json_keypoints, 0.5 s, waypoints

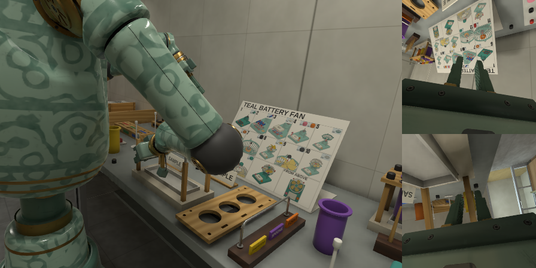R 300 48 75, -1 81 -59, -100 -2 -1, 23. L 520 13 306, 48 -49 -73, 71 71 0, 24. Base. Camera -97 -669 395, 66 71 -26, 74 -66 7
{"right": {"points": [300.9, -49.2, 145.5, 321.4, 48.1, 75.1, 278.8, 47.4, 74.7]}, "left": {"points": [461.7, 71.5, 393.2, 535.0, 28.7, 305.7, 504.2, -2.2, 305.9]}, "base": [0.0, 0.0, 0.000]}

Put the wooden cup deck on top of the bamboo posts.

{"right": {"points": [309.1, -85.6, 229.6, 364.7, 0.0, 145.0, 252.2, -1.9, 144.0]}, "left": {"points": [461.6, 142.8, 408.7, 534.7, 100.0, 320.9, 503.8, 69.1, 321.2]}, "base": [0.1, -0.1, 0.000]}
